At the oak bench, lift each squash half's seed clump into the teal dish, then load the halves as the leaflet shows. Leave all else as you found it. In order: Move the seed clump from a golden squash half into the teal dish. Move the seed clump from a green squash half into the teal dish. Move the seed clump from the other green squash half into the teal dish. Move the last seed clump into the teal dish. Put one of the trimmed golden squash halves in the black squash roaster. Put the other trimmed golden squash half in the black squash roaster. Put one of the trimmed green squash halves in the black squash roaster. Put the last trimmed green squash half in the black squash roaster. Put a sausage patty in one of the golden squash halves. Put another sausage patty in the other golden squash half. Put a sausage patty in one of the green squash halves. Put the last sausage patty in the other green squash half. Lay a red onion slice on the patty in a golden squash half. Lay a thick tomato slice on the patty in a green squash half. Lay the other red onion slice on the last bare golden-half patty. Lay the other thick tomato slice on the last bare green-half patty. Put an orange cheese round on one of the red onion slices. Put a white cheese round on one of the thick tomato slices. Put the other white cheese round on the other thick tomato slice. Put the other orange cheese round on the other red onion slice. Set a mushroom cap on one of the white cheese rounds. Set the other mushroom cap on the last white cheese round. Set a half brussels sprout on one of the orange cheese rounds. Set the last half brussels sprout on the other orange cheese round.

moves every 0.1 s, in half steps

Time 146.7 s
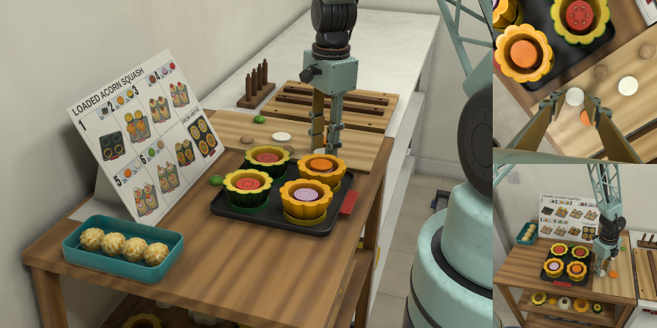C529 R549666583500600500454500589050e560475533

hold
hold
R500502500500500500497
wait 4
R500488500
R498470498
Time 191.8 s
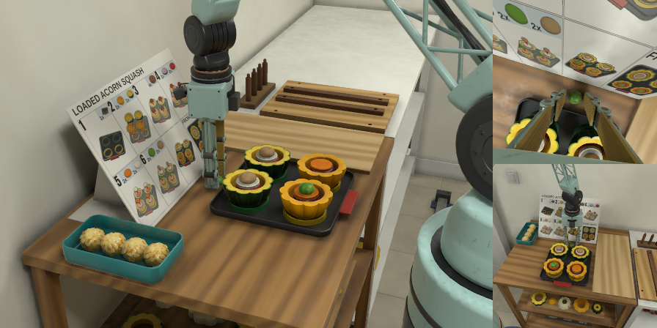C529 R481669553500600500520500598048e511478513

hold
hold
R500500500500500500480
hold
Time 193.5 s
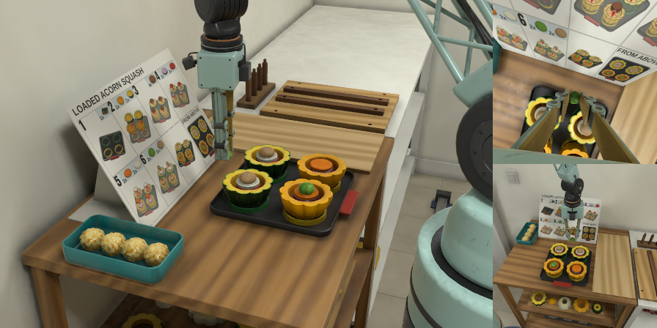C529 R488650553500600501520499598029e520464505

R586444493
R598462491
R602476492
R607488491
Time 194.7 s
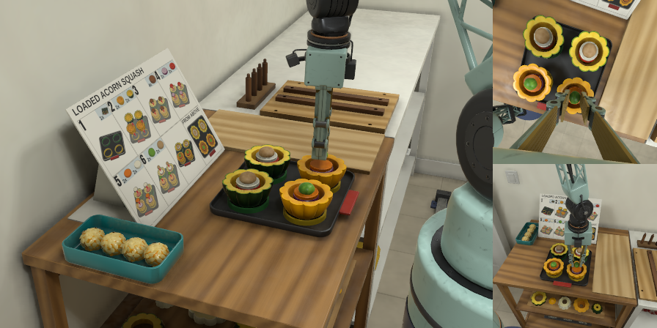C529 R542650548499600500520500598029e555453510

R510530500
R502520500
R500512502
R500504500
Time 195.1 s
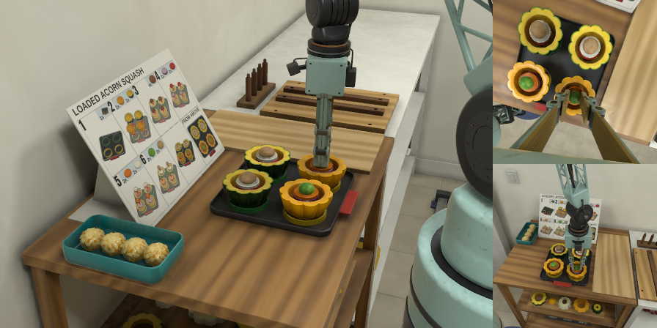C529 R543653548500600500520500598029e554457514

hold
hold
R500500500500500500519
hold
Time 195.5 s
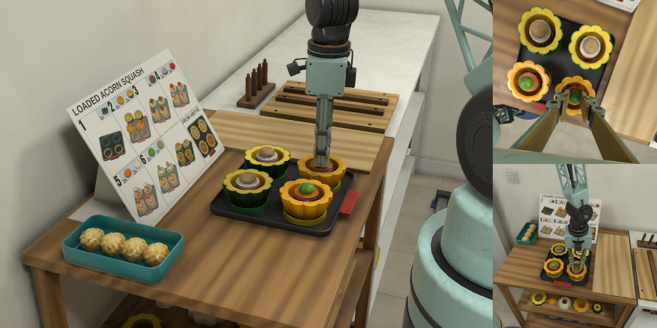C529 R543654548500600500520500598029e554457514

hold
hold
hold
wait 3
R500486500
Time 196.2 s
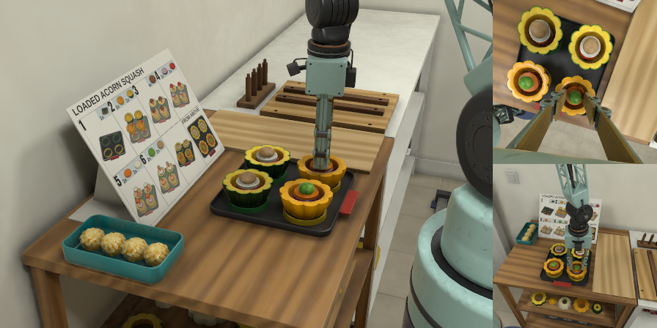C529 R543654548500600500520500598048e554457514

R500472500
R500452500
R500438500500500500540
R500426500500500500540
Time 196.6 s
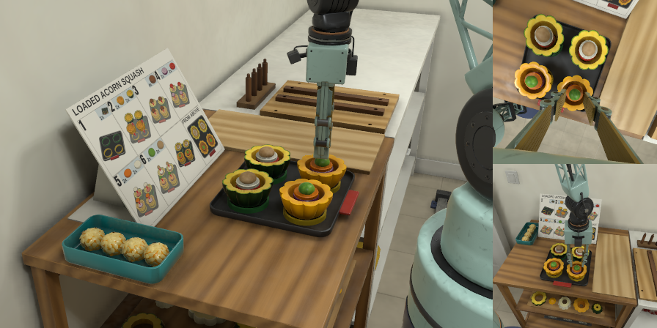C529 R543645548500600500520500598048e556450507

R500422498500500500540
R500428500498500500540
R500440500498500500540
R500458500498500500540
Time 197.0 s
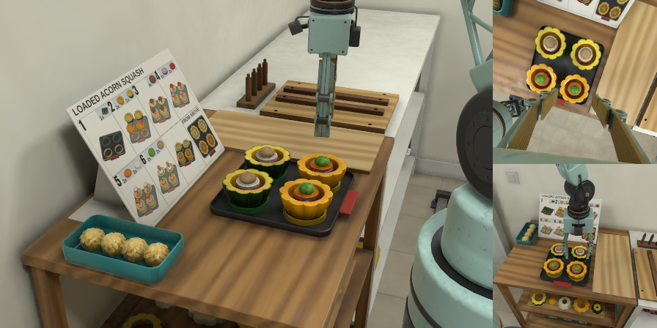C529 R543630548500600500520500598098e560441495

R500472500500500500540
R500486500500500500540
R500496500500500500540
R500502502498500500535
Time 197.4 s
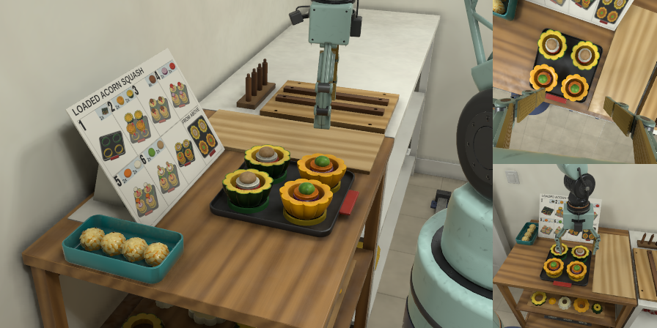C529 R543626548500600501520499598156e561439492

hold
hold
hold
hold
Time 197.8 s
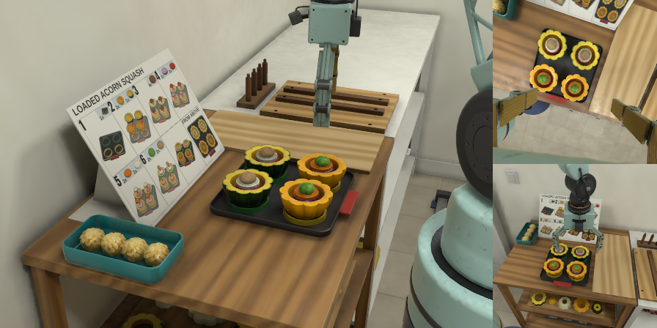C529 R543626548500600500520500598176e561439492

hold
hold
hold
hold
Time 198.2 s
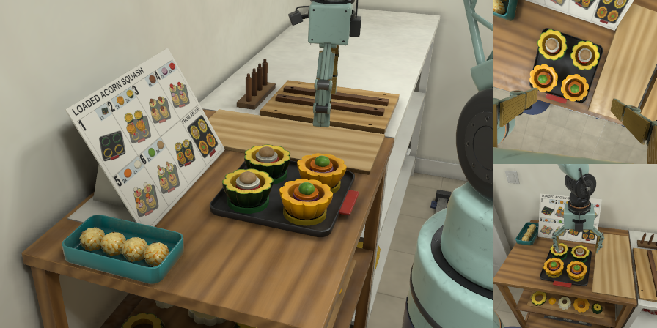C529 R543626548500600500520500598176e561439492

hold
hold
hold
hold
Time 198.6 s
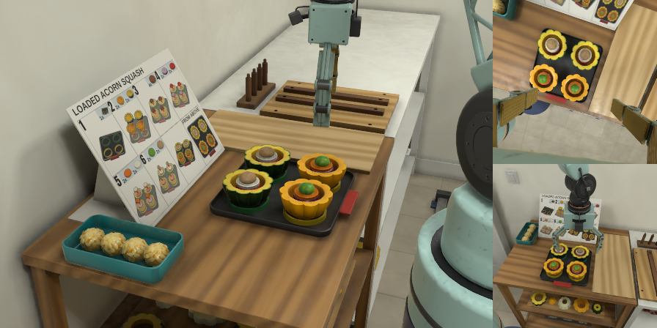C529 R543626548500600500520500598176e561439492

done
